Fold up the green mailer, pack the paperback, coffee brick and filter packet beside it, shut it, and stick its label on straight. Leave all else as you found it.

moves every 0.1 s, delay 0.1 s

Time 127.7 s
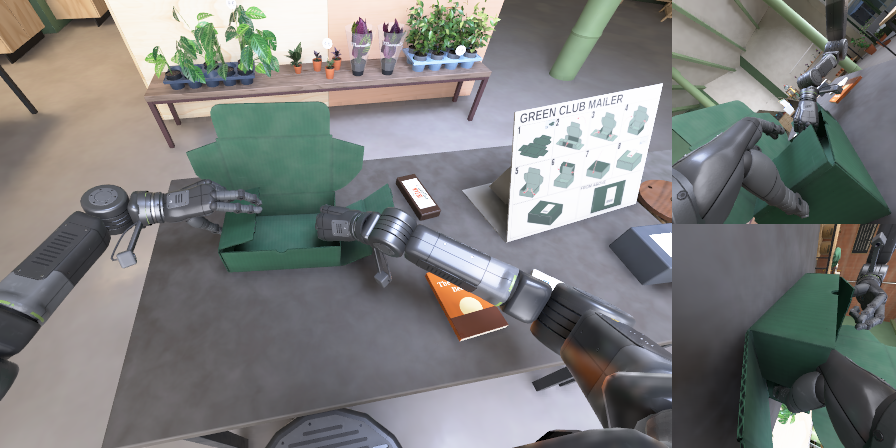C550 R504639371497560580401506492000t517537624i521550625m506549625r490543555l478542551e594605294 L453619356560574530423564494096t515513623i524394624m506394625r490460566l478461559e395593268 E490548

L503500500t501497501
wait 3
Lt501492503i500502501m500502500
L501500500t500493502i500507501m500507500
Lt500494502i500512501m500512500
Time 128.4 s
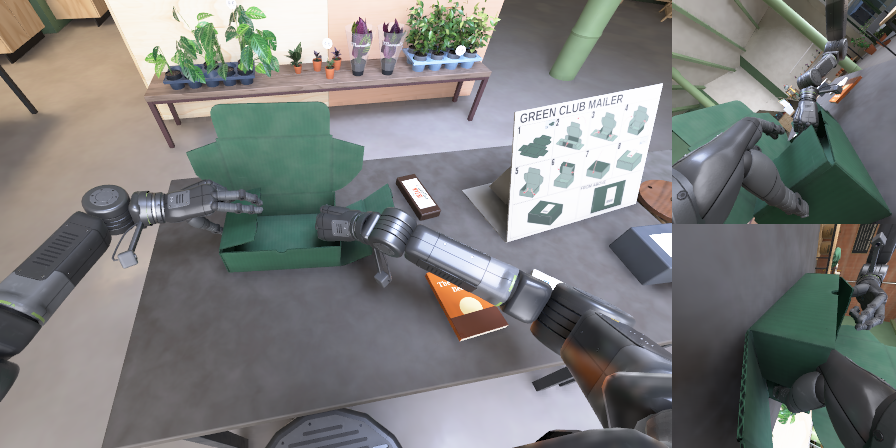C550 R504639371497560580401506492000t517537624i521550625m506549625r490543555l478542551e594605294 L454620356560574530423564494096t515513623i524394624m506394625r490460566l478461559e396593268 E490548

Lt500496501i500512500m500512500
Li500511500m500512500
Li500511500m500512500
Lt501493502i500500501m500499500
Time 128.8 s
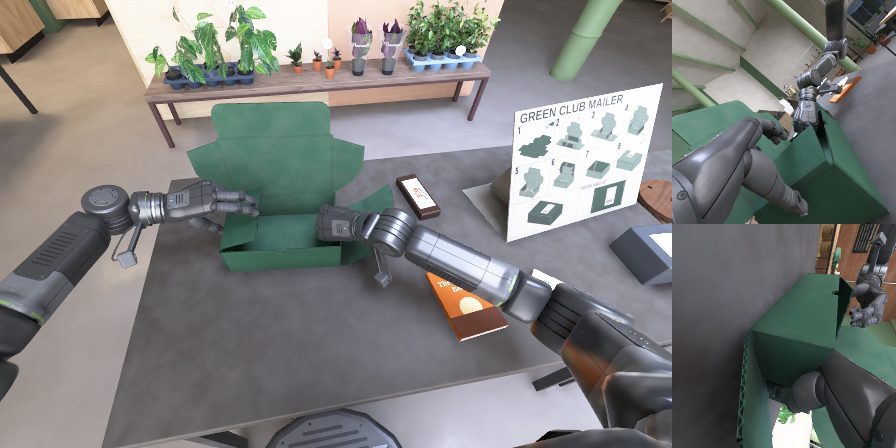C550 R504639371497560580401506492000t517537624i521550625m506549625r490543555l478542551e594605294 L453620356560574530423564494088t514511623i524409625m506408625r490460566l478461559e395593268 E490548

Lt501488503i500499500m500498500r500500498l501500499
Ll501500498
Lt501486502i500503499m500503499r500500497
Lm500504500r499499498
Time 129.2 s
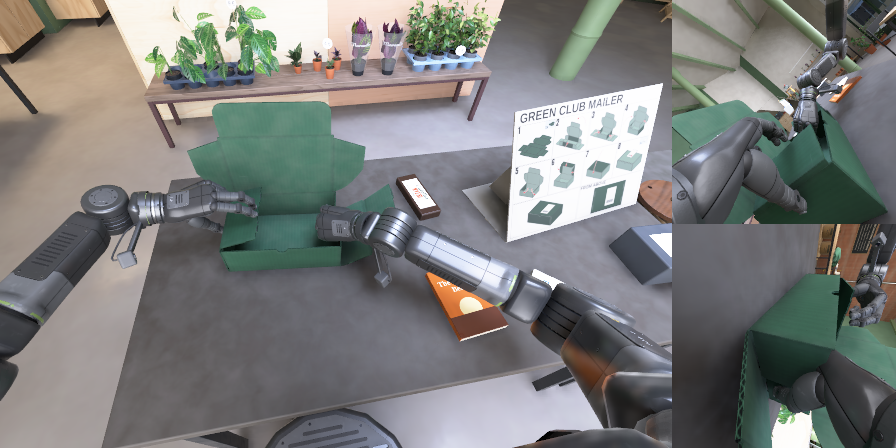C550 R504639371497560580401506492000t517537624i521550626m506549624r490543555l478542551e594605294 L453620356560574530423564494084t513509624i524411626m506409625r491460565l479461559e395593268 E490548

L503500500m500503500l500500499
hold
Lr500500499
hold
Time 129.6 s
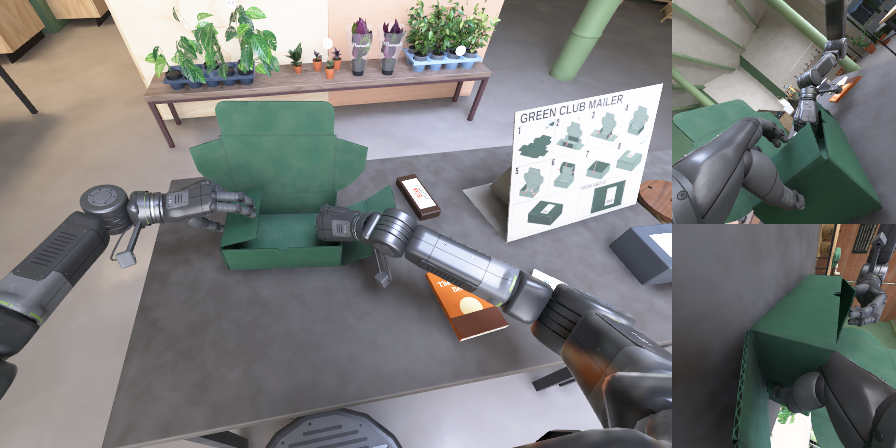C550 R504639371497560580401506492000t517538624i521550626m506548624r490543555l478542551e594605294 L453620356559574531423564494076t512505624i524414625m506413625r490459563l479460557e395593268 E490548

hold
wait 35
L502501500
L500503500
L499504500
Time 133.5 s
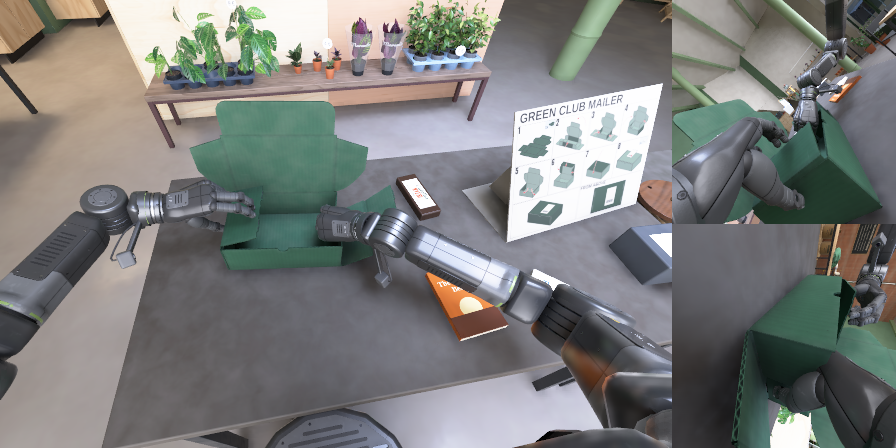C550 R504639371497560580401506492000t517538624i521550626m506548624r490543555l478542551e594605294 L453620356559574531423564494075t512504624i524414625m506413625r490460562l479461557e395593268 E490548

L499504500
L498503500t503492501i500503500m500503500
L498504500
L497504500
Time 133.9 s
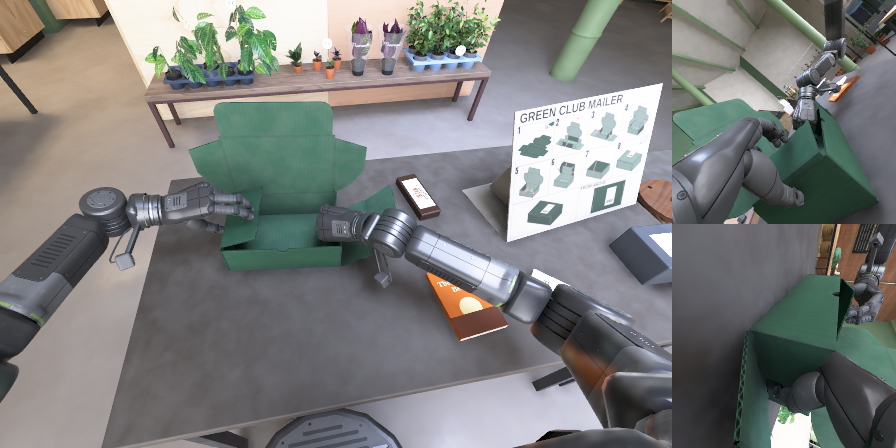C550 R504639371497560580401507492000t517538624i521550626m506548624r490543555l478542551e594605294 L452621356560574530423564495071t513500625i524415625m506413625r490460562l479461557e395593268 E490548

L497504500t502494500i500502500m500502500
L497503500t502494500i500502500m500502500
L497503500t502495500i500503500m500503500
L499505500500500506500t501495500i500504500m500503500
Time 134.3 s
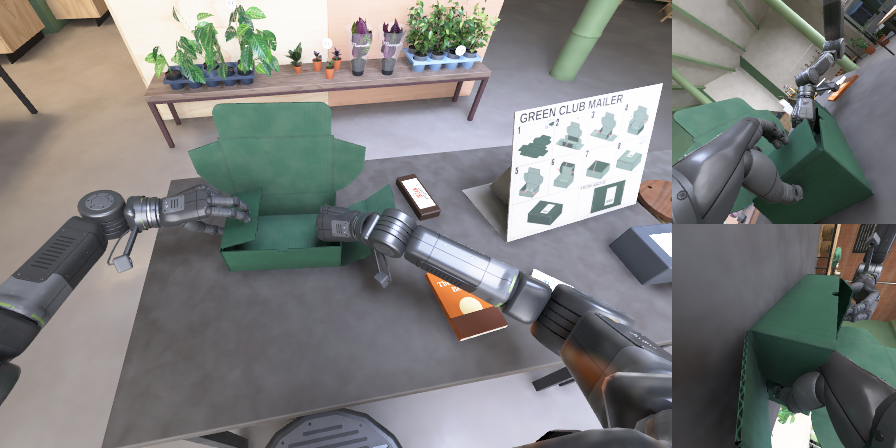C550 R504639371497560580401507492000t517538624i521550626m506548624r490543555l478542551e594605294 L450623356560574530424564495062t514494625i524417625m506417625r490460562l479461557e396594268 E490548

L502506501499500514500t501495500i500504500m500504500
L505506501499500520500t501495500i500504500e490483504
L506507501498500521500t501495500i500505500m500504500e490481505
L506508500498500521500t501495499i500505499m500504499l500500499e493482507
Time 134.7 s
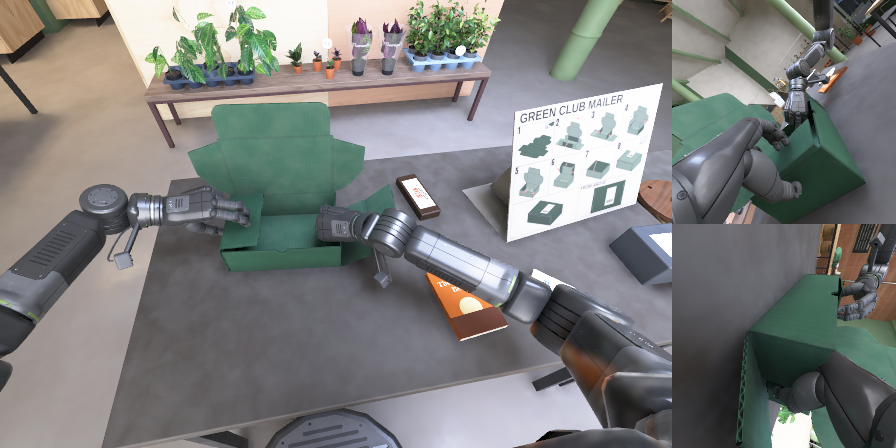C550 R504639371498560580401507492000t517538624i521550626m506548624r490543555l478542551e594605294 L450625356548582530415552494054t515490625i524421625m506421625r490460562l479461557e394591269 E490548

L506508501498500520500t500495499i500506499m500505499r500499499e496483508
L506507501499500520500t500494499i500506499m500505499r500499498l500499498
L506508500499500521500i500505500r500499498
L506509500499500521500t501497500m500502500r500499498l500499498
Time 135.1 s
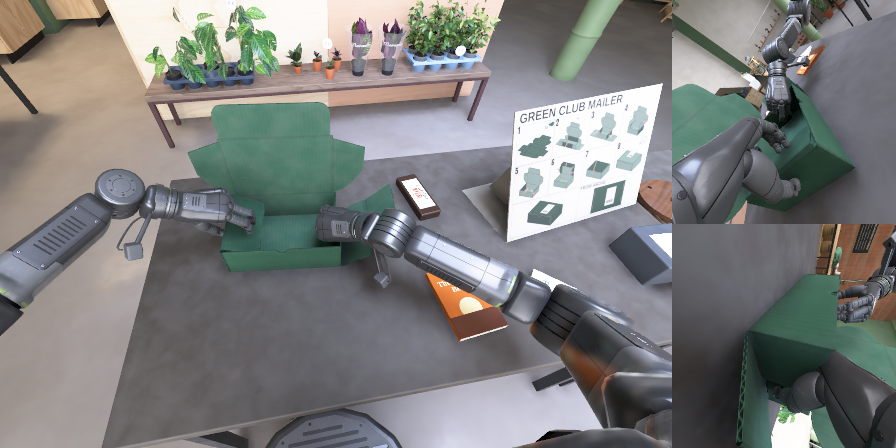C550 R504639371498560580401507492000t517538624i521550626m506548624r490543555l478542551e594605294 L450628356527592528405530493046t515486624i524425625m506425624r490459562l479460556e392584272 E490548

L507509501498500520500t501499500i500501501
L505506501499500514500t501500501i500499501m500499501l501500500
Lr500501501l501501502
Lt500499500r500501502
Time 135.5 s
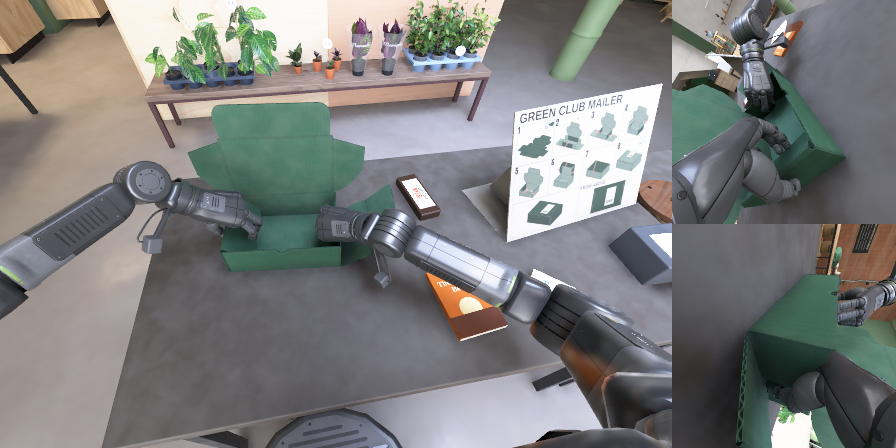C550 R504639371498560580401507492000t517538624i521550626m506548624r490543555l478542551e594605294 L451632356499597526400501493044t515487624i524428625m506428624r490458560l478459554e393578277 E490548

Lt500499500r500501503l500501502
Ll500500502
Lt501500500r500500502l500500502
L498502500499500502500t501492499i500502499m500502499
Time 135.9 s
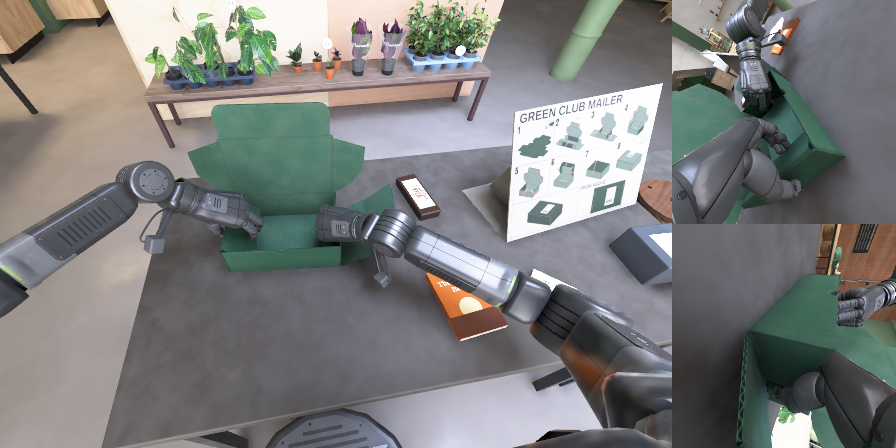C550 R504639371498560580401507492000t517538624i521550626m506548624r490543555l478542551e594605294 L451632356498596526400500493045t515487625i524428625m506427625r490459563l479460557e393578277 E490548

L494505500499501506500t501485498i500505499m500505498r500500499l500500499
L491505500499501507500t500492499i500502499m500503499
L492503500500501503500t500493500i500506500m500504500
L493500500500500499500i499508499m500504500r500500499
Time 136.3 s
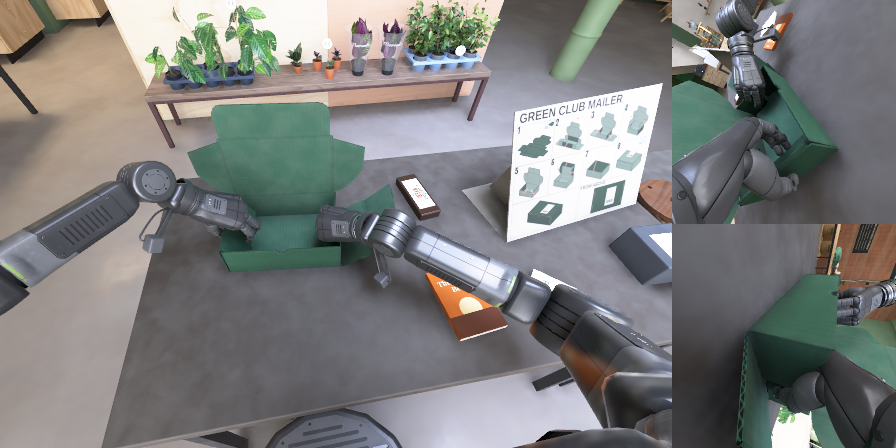C550 R504639371498560580401507492000t517538624i521550626m506548624r490543555l478542551e594605294 L449633356493596525400494494034t515479624i524428625m506430624r490459562l478460556e393577278 E490548

L493500500501500496500i499507500m500503500
L494499500501500494500t500497499i499508499m500504500
L494499500501500493500t500497499i500507499m500504500
L495499501500499494500i500508499
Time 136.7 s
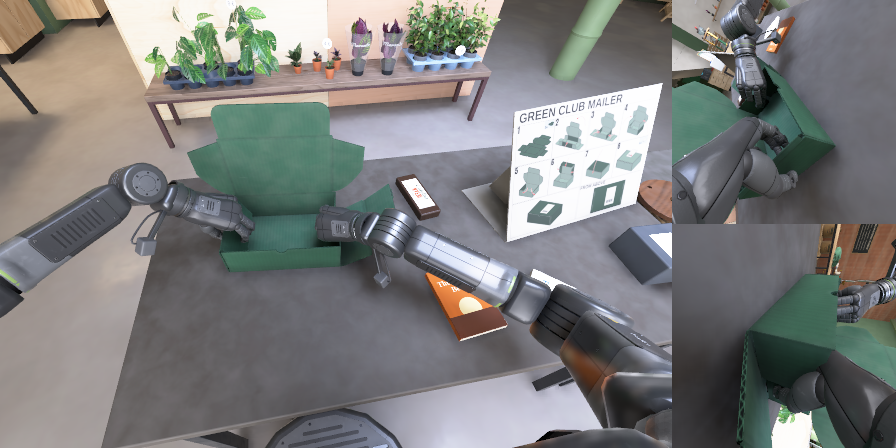C550 R504639371498560580401507492000t517538624i521550626m506548624r490543555l478542551e593605294 L447633355498597526400500494027t515475624i523432626m506433624r490459562l478460556e392579276 E490548

Lt500498500m500504500r500500501
Lt500497500i499507499m500504499
R500500500500500500500 L500500500500500500500t500495500i499508499m500505499r499500500
L500500500t500494499i499509498m500506498r500500499
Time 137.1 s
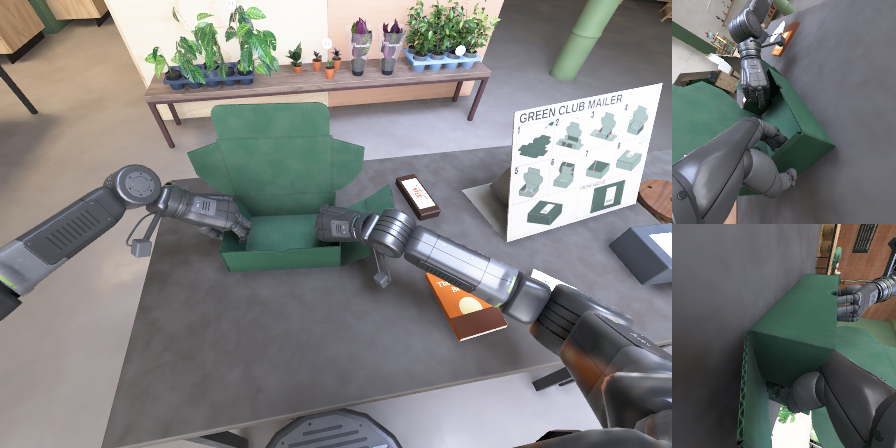C550 R504639371498560580401507492000t517538624i521550626m506548624r490543555l478542551e593605294 L446633355502597526400504494022t515472623i524434626m506435625r490459562l478460556e391580275 E490548

Lt501494499i499509498m500507499l501500499
R501501501 Lt501491498i499508498m500506499
Lt501490498i499509498r500499499
Lt501488497i499509498m499506498l500499499
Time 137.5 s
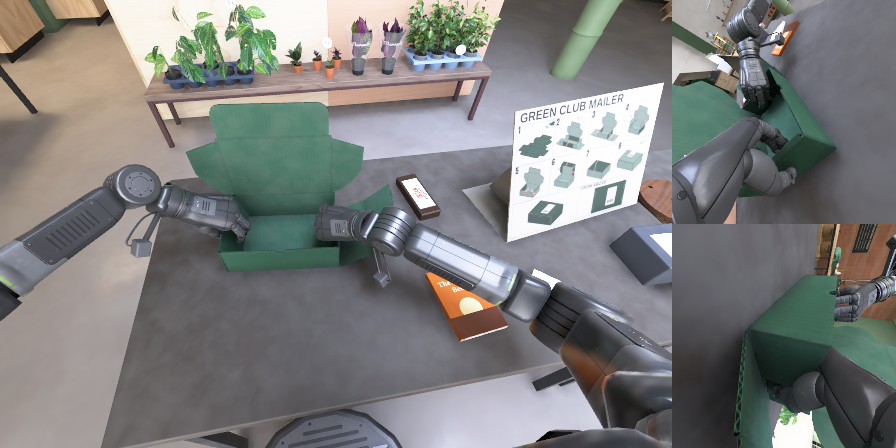C550 R503639370497561579401506492000t517538624i521550626m506549624r490543555l478542551e593605294 L446634355502597526400504494017t515470623i524438626m507439625r490459561l479460555e391580274 E490548

Lt501486496i499510497m499508497r500499498
Lt502485496i498511497m499509497r500499498l500499498
Lt502484495i498512496r500500497
Lt502483494i498512496m500509496r499499497l500499498
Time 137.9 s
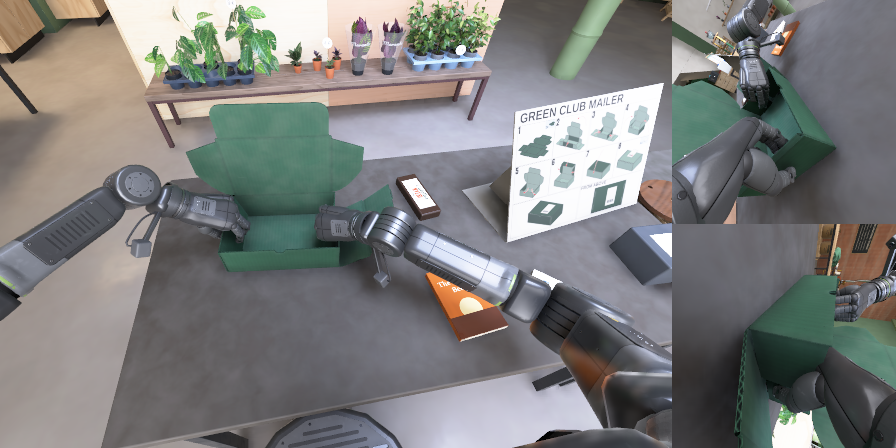C550 R504639370497561579401506492000t517538624i521550626m506549624r490543555l478542551e593605294 L446634355502597526400504494015t515469623i524439626m506440625r490458560l479459554e391580274 E490548

Lt502482494i498512496m500510496l500499498
L499499499500500499500
L496499499501500498500
L495499499501500497500
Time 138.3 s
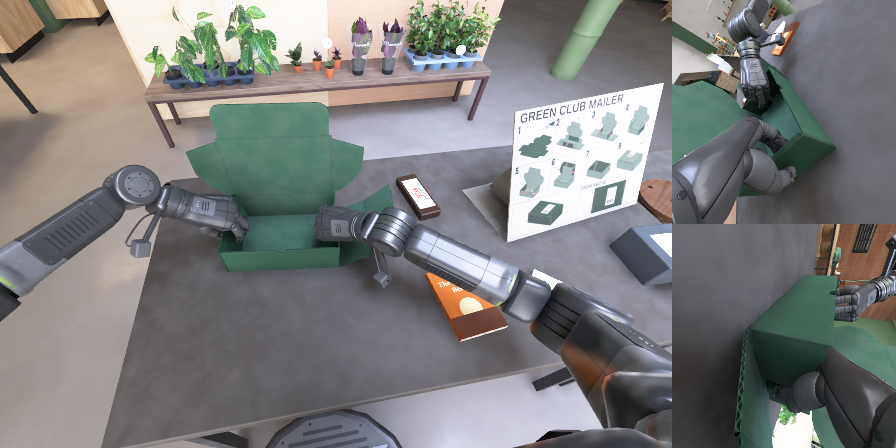C550 R504639370497561579401506492000t517538624i521550626m506549624r490543555l478542551e594605294 L446634355503597526400504494014t515469623i524440626m507441625r490457557l478458552e391580274 E490548

Lt502482494i498513496m499511495r500499499l500500499
L497499500t503480493i497515495m499513494
Lt503478492i497516494m499514493
Lt503477491i497517493
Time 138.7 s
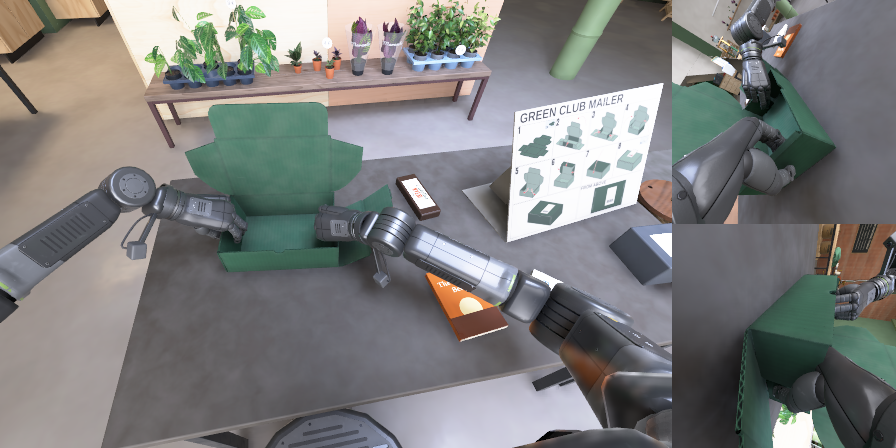C550 R503639370497561579401506492000t517538624i521550626m506549625r490543555l478542551e593605294 L445634355505596527400507494012t515467623i524439626m507440626r490457556l478458551e391580273 E490548

Lt503477491m498515492
hold
hold
L499502499500500504500
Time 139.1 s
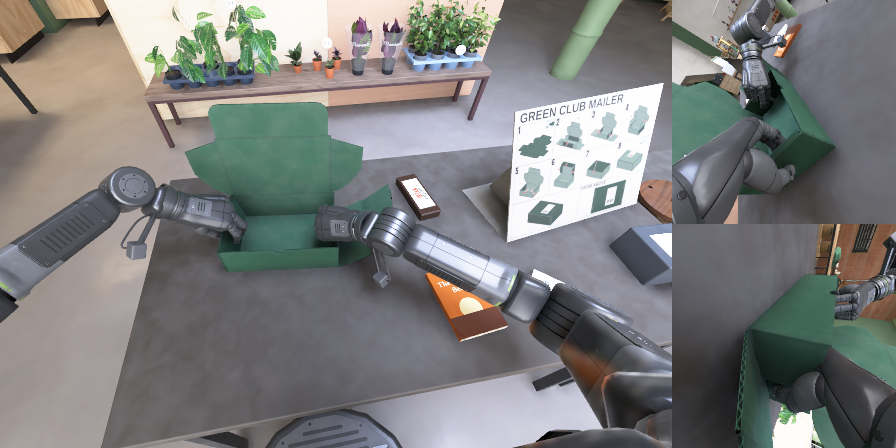C550 R503639370498561579401506492000t517538624i521550626m506549625r490543555l478542551e593605294 L445634355505596527400507494011t515466623i524440626m507440625r490457556l478458551e391580273 E490548

L499506499499500508500
L499509500499500509500
L500513499499500507500
L500516499
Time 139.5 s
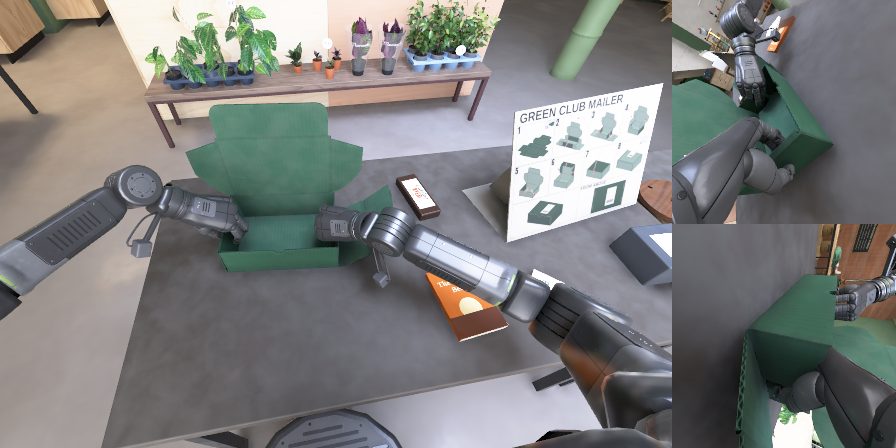C550 R503639370498561579401507492000t517538624i521550626m506549625r490543555l478542551e593605294 L445635356498596526400499494008t515465622i524441625m506442624r490457556l478458551e391579275 E490548

Rt501529487 L500519499
L500518499m499510495
hold
L499517499498500501500
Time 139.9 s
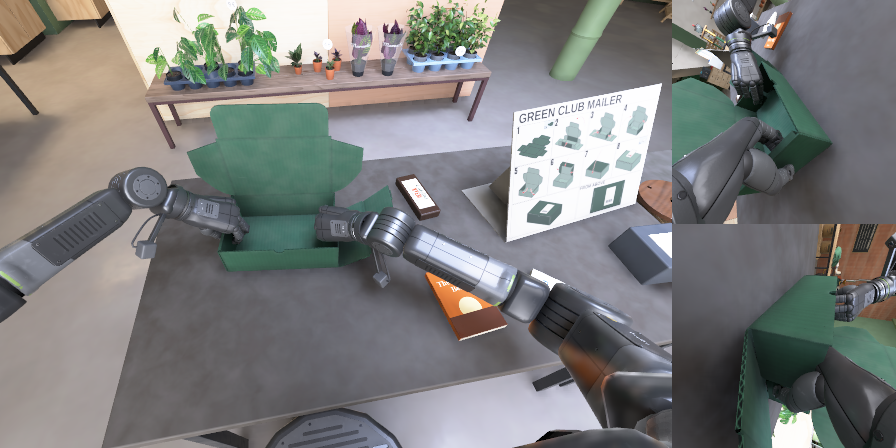C550 R503639371498561579401507492000t517538624i521550626m506549625r490543555l478542551e593605295 L445636356496596527400497494005t515465622i523446624m506446623r490456555l478458550e392580276 E490548

hold
hold
hold
L500517499t503481493i498508497m500506497
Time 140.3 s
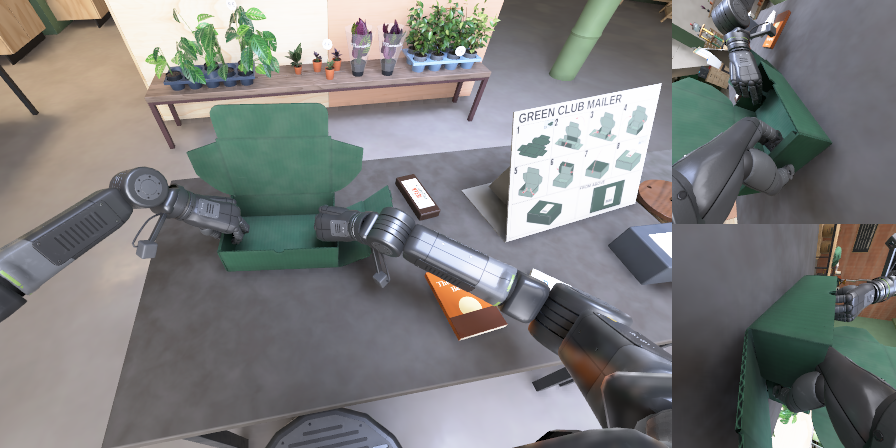C550 R503639371498561579401507492000t517538624i521550626m506549625r490543555l478542551e593605295 L445636356495596527400496494004t515465622i523447624m505447622r490456555l478458550e392580276 E490548

Lt503484494i498507497m500505498
Lt502485495i499506498m500504499
L500517499t502486496i499505498m500503499
Lt502487496
